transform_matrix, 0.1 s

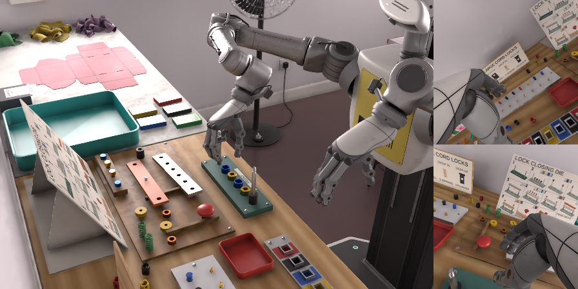R 558 -97 135, 3 31 -95, 100 -9 0, 39, tips 14 23 134, 26 78 136, 7 78 136, -11 43 71. L 518 319 296, 0 0 -100, -100 0 0, 104, tips 9 10 133, 25 -112 135, 7 -113 135, -11 -113 131. Base. Camera 1088 926 882, -37 -76 -53, -90 44 0
right matrix: 0.086 0.996 0.026 0.558 0.946 -0.090 0.310 -0.097 0.311 -0.002 -0.950 0.135; gripper: 0.039; thumb: 0.014 0.023 0.134; index: 0.026 0.078 0.136; middle: 0.007 0.078 0.136; ring: -0.011 0.043 0.071
left matrix: 0.001 -1.000 -0.002 0.518 -1.000 -0.001 -0.002 0.319 0.002 0.002 -1.000 0.296; gripper: 0.104; thumb: 0.009 0.010 0.133; index: 0.025 -0.112 0.135; middle: 0.007 -0.113 0.135; ring: -0.011 -0.113 0.131
base: 0.000 0.000 0.000

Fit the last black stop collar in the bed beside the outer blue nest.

right matrix: 0.110 0.993 0.036 0.584 0.941 -0.116 0.317 -0.145 0.319 -0.001 -0.948 0.124; middle: 0.007 0.079 0.136
left matrix: 0.001 -1.000 -0.002 0.518 -1.000 -0.001 0.000 0.319 0.000 0.002 -1.000 0.296
